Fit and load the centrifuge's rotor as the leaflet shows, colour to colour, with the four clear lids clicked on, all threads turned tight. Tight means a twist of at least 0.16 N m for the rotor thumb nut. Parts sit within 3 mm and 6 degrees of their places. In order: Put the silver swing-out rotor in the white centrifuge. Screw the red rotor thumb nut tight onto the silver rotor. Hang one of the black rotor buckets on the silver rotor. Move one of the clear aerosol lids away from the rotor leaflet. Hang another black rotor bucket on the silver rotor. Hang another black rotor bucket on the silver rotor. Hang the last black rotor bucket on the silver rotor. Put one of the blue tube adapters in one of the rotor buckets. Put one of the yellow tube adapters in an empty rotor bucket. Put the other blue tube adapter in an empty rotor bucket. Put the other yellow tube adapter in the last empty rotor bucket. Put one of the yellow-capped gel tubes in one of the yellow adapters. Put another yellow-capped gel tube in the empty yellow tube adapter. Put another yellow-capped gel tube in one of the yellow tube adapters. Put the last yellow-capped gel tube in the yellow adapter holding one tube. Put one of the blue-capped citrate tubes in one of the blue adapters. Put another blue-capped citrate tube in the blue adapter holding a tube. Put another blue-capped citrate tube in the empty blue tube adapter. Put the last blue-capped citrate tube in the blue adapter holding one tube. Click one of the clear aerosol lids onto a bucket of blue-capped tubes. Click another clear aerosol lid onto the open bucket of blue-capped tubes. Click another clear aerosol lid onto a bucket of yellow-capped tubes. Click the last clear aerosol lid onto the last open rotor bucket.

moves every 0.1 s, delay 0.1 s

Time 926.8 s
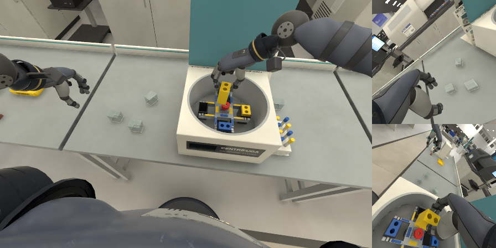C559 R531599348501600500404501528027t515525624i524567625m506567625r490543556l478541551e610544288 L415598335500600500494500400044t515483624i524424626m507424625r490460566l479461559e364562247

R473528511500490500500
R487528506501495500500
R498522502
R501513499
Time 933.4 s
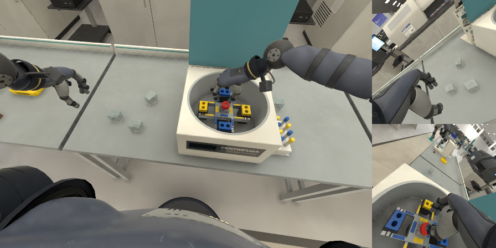C559 R538614348500600501405500530027t516526624i524568625m506568625r490541565l479539559e614553284 L415598335500600500494500400044t515483624i524424626m507424625r490460566l479461559e364562247

R551487498m500502501r500500501l500500501
R552491500499501500500
R553495500500503500500e516499478
R553498500500507500500e515497477
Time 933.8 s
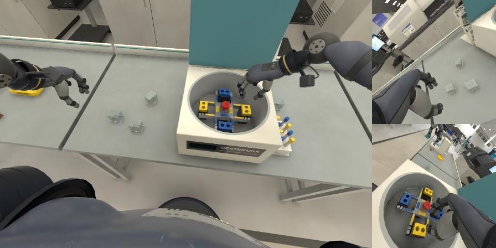C559 R561608346500600500406500534028t515526624i524569625m506568626r490540566l478539560e624551273 L415598334500600500494500400044t515483624i524424626m507424625r490460566l479461559e365562247

R553500499500510499500
R553503499500513499500
R551508499500514500500
R544520499500513500500
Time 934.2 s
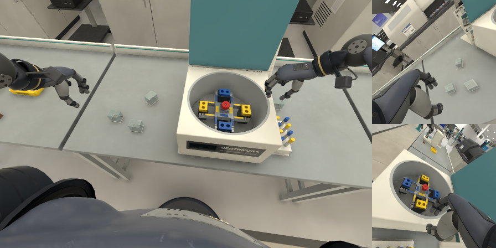C559 R584608346500600500412500547028t515525624i524569625m506569626r490540566l478539560e630551262 L415598335500600500494500400044t515483624i524424626m507424625r490460566l479461559e365562247

R535532499500510500500e504510491
R520539499500506500500e501511497
R507540500 Le500499500
R501533500500500499500
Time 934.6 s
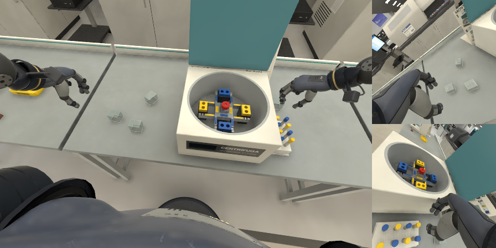C559 R599620345499600500420499560028t515525624i524569625m506569626r490540566l478539560e632555257 L415598335500600500494500400044t515483624i524424626m507424625r490460566l479461559e364562247

R499523500
R499514500
R500505500
hold
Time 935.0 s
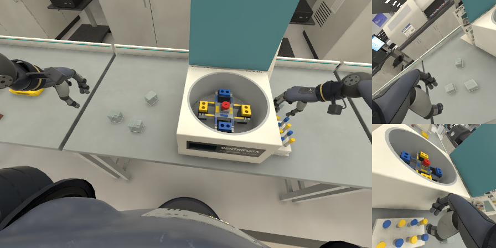C559 R600632345500600500420500560028t515525624i524569625m506569626r490540566l478539560e631560259 L415598334500600500494500400044t515483624i524424626m507424625r490460566l479461559e364562247

hold
hold
R500513499
R501525499
R501525499
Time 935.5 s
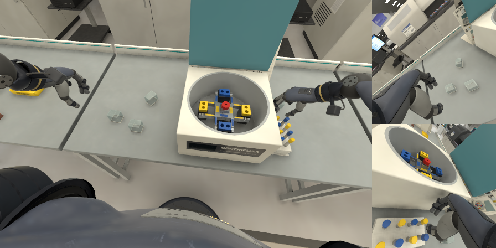C559 R600634345500600500420500560028t515525624i524569625m506569626r490540566l478539560e631561259 L415598335500600500494500400044t515483624i524424626m507424625r490460566l479461559e365562247

R500518500
R500510500
R500504500
hold
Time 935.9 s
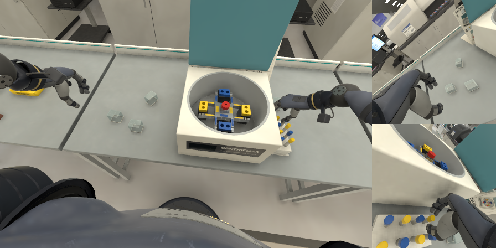C559 R600643345500600500420500560028t515525624i524569625m506569626r490540566l478539560e629565260 L415598334500600500494500400044t515483624i524424626m507424625r490460566l479461559e364562247

hold
hold
R500501500t500508500i500492500m500491499
R500501499t500511500i500488500m500488499
R499501499t500502500i500499500m500499500
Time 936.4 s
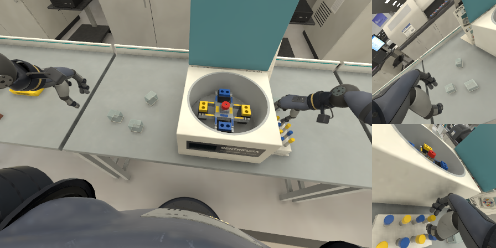C559 R600643345500600500420500560025t515527624i524567625m506566626r490540566l478539560e629566260 L415598334500600500494500400044t515483624i524424626m507424625r490460566l479461559e364562247

Rt501506499i499498499m500498499r500500499l501500499
Rt501511497i499495498m500495498r500500497l501500497
Rt502515496i499492498m499491497
Rt501511496r500500497l500500497
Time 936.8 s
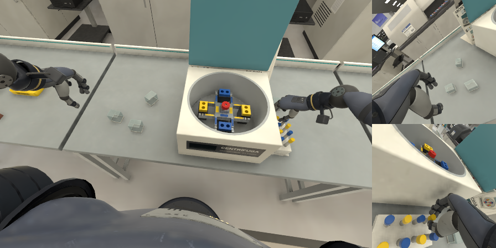C559 R600644345500600500420500560010t515535624i523561625m506560625r490540565l479539558e629566260 L415598334500600500494500400044t515483624i524424626m507424625r490460566l479461559e364562247

Rt501511496r500500497
Rm500495498l500500498
Ri499494498r500500497l501501498
R501498500l501501498
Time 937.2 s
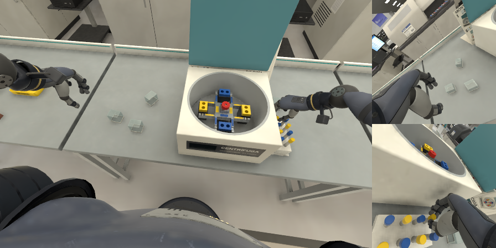C559 R600644345500600500420500560007t516537623i523560625m506559624r490540561l479540555e629566260 L415598334500600500494500400044t515483624i524424626m507424625r490460566l479461559e364562247

R501490500t500510497r500501497l500501498
R500481500
R500476500l500501498
R500474500r499501499
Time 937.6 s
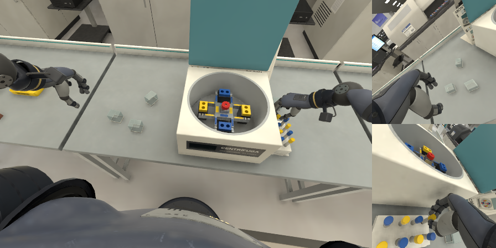C559 R600639345500600500420500560008t515537623i523559625m506559624r491541558l479541553e630564259 L415598334500600500494500400044t515483624i524424626m507424625r490460566l479461559e364562247

R500467500e504484497
R500458500e505479494
R499451499r500501499l500500499e505478493
R498447500
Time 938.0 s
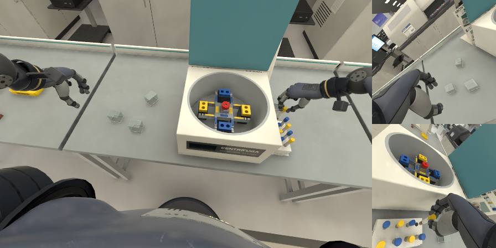C559 R600625345500600500420500560008t515537623i523559625m506559624r490542557l479542551e632557257 L415598334500600500494500400044t515483624i524424626m507424625r490460566l479461559e364562247

R496445501
R490447502
R478454504499499501500
R466463506499498500500e493483514
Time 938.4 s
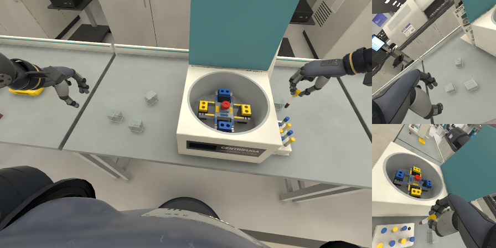C559 R598601345500600500420500560008t515537623i523559625m506559624r490542556l478542551e633549256 L415597334500600500494500400044t515483624i524424626m507424625r490460566l479461559e364562247

R455476507500498500500e491485518
R448488508500498500500e489491521
R446499508e487493523
R446505508
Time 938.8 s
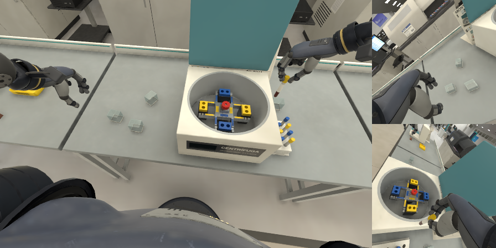C559 R579590348500600500419500558008t515537623i523559625m506559624r490542556l478542551e629543263 L415598335500600500494500400044t515483624i524424626m507424625r490460566l479461559e365562247

R447509507500501500500
R447512507
R447513507500501501500e478497528
R448513506
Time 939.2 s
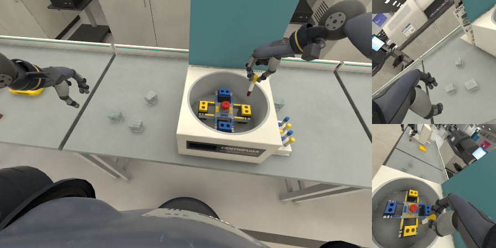C559 R553594352500600499419501558007t515537623i523559625m506559624r490542556l478542551e619541278 L415598334500600500494500400044t515483624i524424626m507424625r490460566l479461559e364562247

R448512506501501500500
R448512505
R451510505e470497525
R458511504e472497521
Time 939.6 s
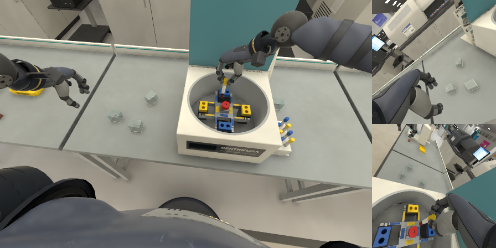C559 R533599354500600499420500559007t515537623i523559625m506559624r490542556l478542551e610541287 L415598334500600500494500400044t515483624i524424626m507424625r490460566l479461559e364562247

R473513502
R488515500
R497511500
R501506500
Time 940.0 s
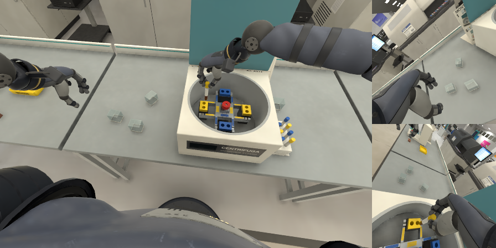C559 R520604355500600500420500559007t515537623i523559625m506559624r490542556l478542551e602542293 L415598334500600500494500400044t515483624i524424626m507424625r490460566l479461559e365562247

hold
hold
hold
hold
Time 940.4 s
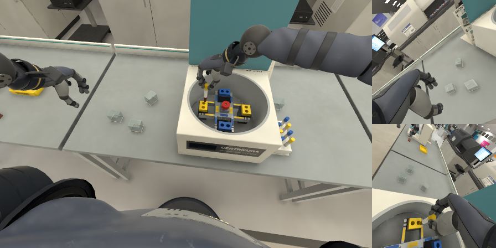C559 R520606355500600500420500559007t515537623i523559625m506559624r490542556l478542551e601543294 L415598334500600500494500400044t515483624i524424626m507424625r490460566l479461559e365562247

hold
R500501499500500501500
R499502499500500502500
R499503499500500502500
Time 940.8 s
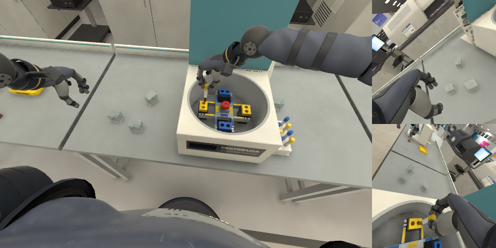C559 R520606355499600500420499559007t515537623i523559625m506559624r490542556l478542551e601543294 L415598334500600500494500400044t515483624i524424626m507424625r490460566l479461559e364562247

R500504499500500502500
R500505499
R500505500
R500505500
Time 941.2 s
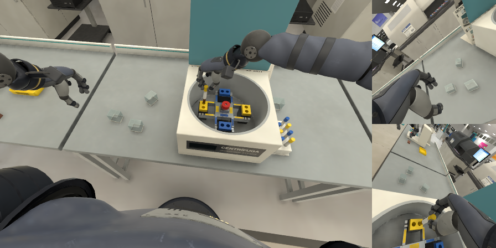C559 R519608355497600500420497559007t515537623i523559625m506559624r490542556l478542551e602545293 L415598334500600500494500400044t515483624i524424626m507424625r490460566l479461559e364562247

R500505500
R500505500
R500506500
R500506499
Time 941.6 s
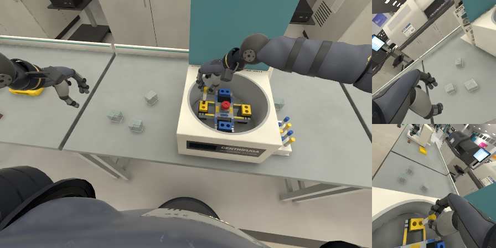C559 R519610355497600500420497559007t515537623i523559625m506559624r490542556l478542551e602546293 L415598334500600500494500400044t515483624i524424626m507424625r490460566l479461559e365562247

R500506499
R500505500
R500505500
R500505500
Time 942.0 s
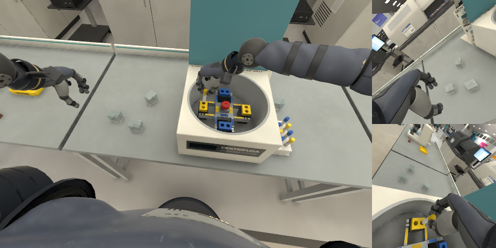C559 R519613355497600500420497559007t515537623i523559625m506559624r490542556l478542551e602547294 L415598334500600500494500400044t515483624i524424626m507424625r490460566l479461559e365562247

R500506500
R500506500
R500505500
R500505500t499511496i499494498r500501500
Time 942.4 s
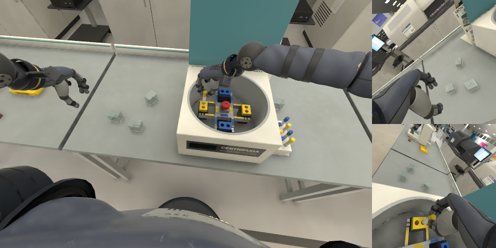C559 R519615355497600500420497559007t515537623i523559625m506559624r490542556l478542551e602549294 L415598334500600500494500400044t515483624i524424626m507424625r490460566l479461559e365562247

R501505499
R501505499
R500505500
R500506500e499499501
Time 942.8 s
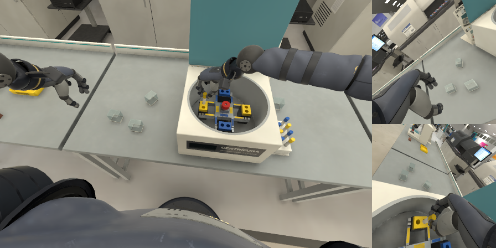C559 R519618355497600500420497559007t514537623i523559625m506559625r490543556l478542551e602550294 L415598334500600500494500400044t515483624i524424626m507424625r490460566l479461559e365562247

R500506500
R500505500
R500505500
R500505500
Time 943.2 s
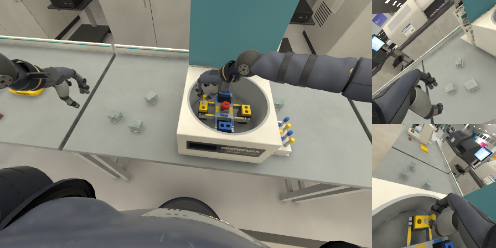C559 R519621355497600500420497559007t514537623i523559625m506559625r490543556l478542551e601551294 L415598335500600500494500400044t515483624i524424626m507424625r490460566l479461559e365562247

R500506500t501510497m500494498
R501506500
R500505500
R500505500
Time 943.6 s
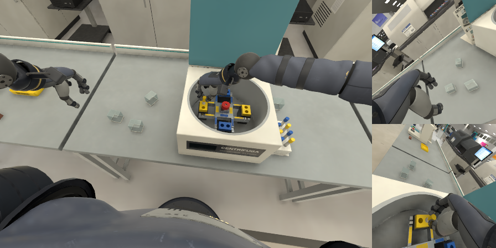C559 R519623355497600500420498559007t514536623i523559625m506559625r490543556l478542551e601552294 L415598334500600500494500400044t515483624i524424626m507424625r490460566l479461559e365562247

R500505500
hold
R500502499
hold
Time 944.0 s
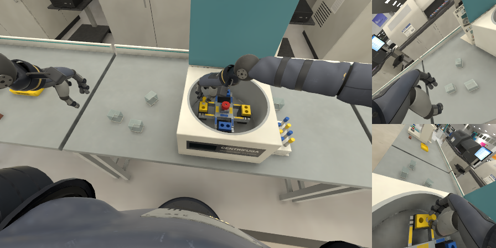C559 R519624355497600500420497560007t514536623i523559625m506559625r490543556l478542551e601553295 L415598335500600500494500400044t515483624i524424626m507424625r490460566l479461559e365562247

R500502499500500500500
Rt502511496
hold
Rt501508498i499496499m500496499
R501500500t500503499i500499499m500498499
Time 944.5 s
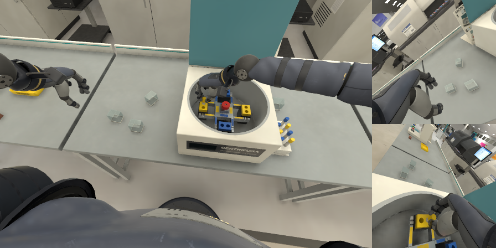C559 R519624355496600500420497560007t515537623i523559625m506559625r490543556l478542551e601553295 L415598335500600500494500400044t515483624i524424626m507424625r490460566l479461559e365562247

R501498500t500499500i500501500m500501500
R500497500t500498500i500502500m500502500
R500495500t500497500i500503500m500503500
R500488500t500496500i500504500m500504500
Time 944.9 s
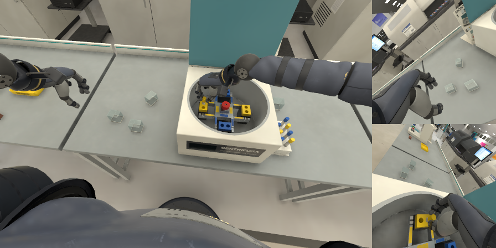C559 R519623355497600500420497559012t514534624i524561625m506560625r490543556l478542551e601553294 L415598334500600500494500400044t515483624i524424626m507424625r490460566l479461559e364562247

R503480499500499500500t500493500i500507500m500507500r500498503l500499503
R514476494500496500500t500493500m500506500r500497504
R526475488500493499500t501495501i500503501r500500505l501498506e523490483
R537478485500493499500i500501501r500499503l500499503e529492477
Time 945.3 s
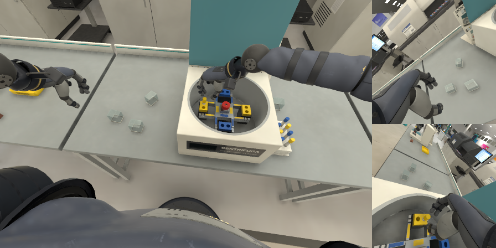C559 R524615353497600500417497556026t514527624i524568625m506567625r490541559l478540553e604550292 L415598334500600500494500400044t515483624i524424626m507424625r490460566l479461559e365562247

R544482484500495500500r500500502e531495472 Le500499500
R549487484499497500500r500500502l500500502e531499470
R550490486r500501503e529499468 Le500502500
R550493487500500499500r500500502
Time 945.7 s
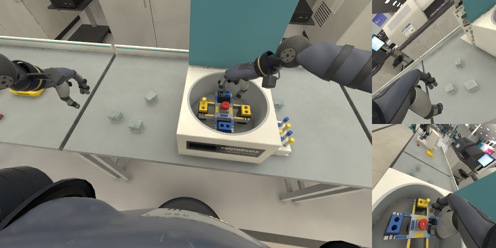C559 R543608347497600500414498551028t515525625i524568626m506568625r490541563l478539557e617548281 L415599335500600500494500400044t515483624i524424626m507424625r490460566l479461559e364562247

R549496487500501499500r500500502l501500502
R550497486500502499500
R550500484499503499500r500499501
R550503484499503499500r500499501e517502465
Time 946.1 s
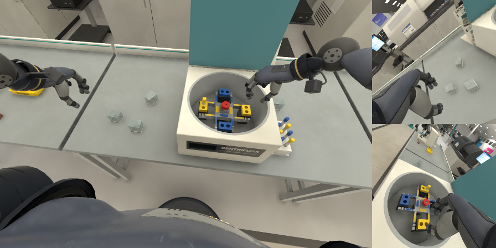C559 R565606341499600501415499553028t515525625i524568626m506568625r490541565l479539559e628549265 L415598334500600500494500400044t515483624i524424626m507424625r490460566l479461559e365562247

R549506483500503500500e514500466
R548509482500504500500
R546513482499505499500
R540523484499504499500
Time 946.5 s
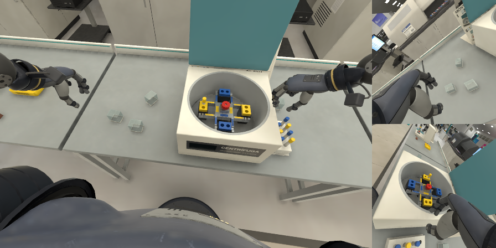C559 R589609332499600500419499558028t515525625i524568626m506568625r490540566l479539559e636550246 L415598334500600500494500400044t515483624i524424626m507424625r490460566l479461559e365562247

R533532487500503499500
R519538493
R507539498
R500533500
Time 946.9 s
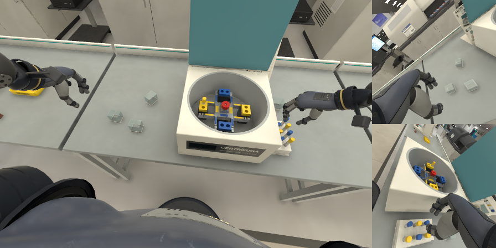C559 R598623328500600500420500560028t515525625i524568626m506568625r490540566l479539559e637554242 L415598335500600500494500400044t515483624i524424626m507424625r490460566l479461559e364562247

R500523500
R500513500e499501504
R500505500
hold
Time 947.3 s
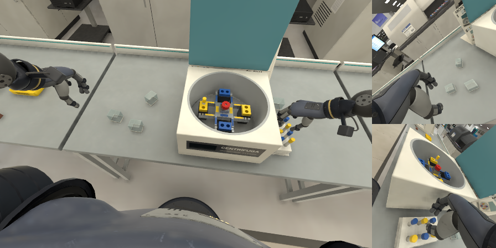C559 R598632328500600500420500560028t515525625i524568626m506568625r490540566l479539559e636557244 L415598334500600500494500400044t515483624i524424626m507424625r490460566l479461559e364562247

hold
R499513498500501500500
R499525497500502500500
R499525498
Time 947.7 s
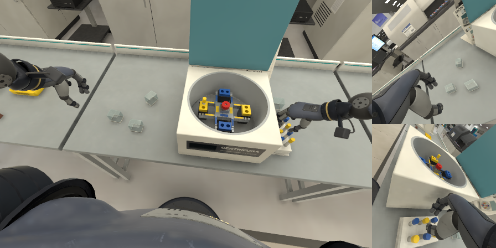C559 R598636328500600500421500561028t515525625i524568626m506568625r490540566l479539559e636557244 L415598334500600500494500400044t515483624i524424626m507424625r490460566l479461559e365562247

R500518500
R500511500
R500504500
hold
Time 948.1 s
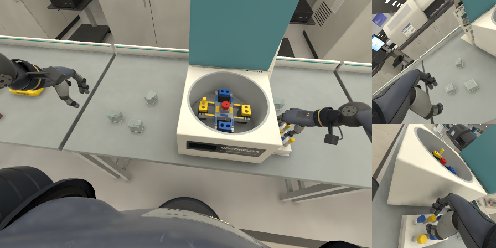C559 R598643328500600500421500562028t515525625i524568626m506568625r490540566l479539559e635561246 L415598334500600500494500400044t515483624i524424626m507424625r490460566l479461559e364562247

R500500500
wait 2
R500501501t500505500i500495500m500496500
R500502502t500511500i500489500m500489500
Rt500505499i500497499m500498500
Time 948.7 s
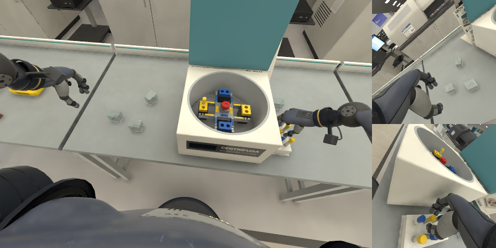C559 R598643328500600500421500562023t515528625i524565626m506566625r490540566l479539559e635561246 L415598334500600500494500400044t515483624i524424626m507424625r490460566l479461559e365562247

Rt500502500i500497500m500498500
Rt500501500i500498500m500499500
Rt500507498i499494499m500495499r500500499l500500499
Rt500503500i500496500m500497500r499500500l500500501
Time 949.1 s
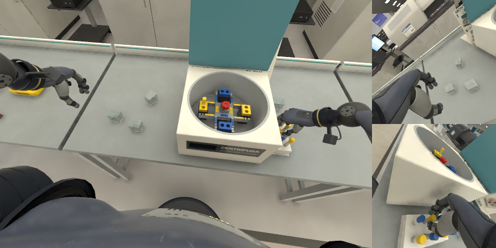C559 R598643328500600500421500562013t515533624i524560626m506561625r490540566l479539559e635561246 L415598334500600500494500400044t515483624i524424626m507424625r490460566l479461559e364562247

Rt500502500i500498500m500499500
Rt501507498i500496499m500497499r500500499l500500499
Rt502513495i499494497m500495497r500500497l501500497
R500498500t502514495m500494497
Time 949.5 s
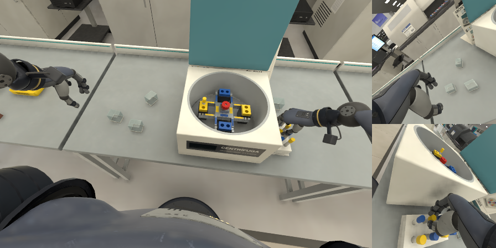C559 R598643328500600500421500562009t515535624i524558626m506560625r490540565l479539559e635561246 L415598334500600500494500400044t515483624i524424626m507424625r490460566l479461559e365562247

R500490500i498493498m500493498r500500497l501500497
R500482500m499494498r500500497
R500477500l500500498
R500475500499500500500r500500497l500500498
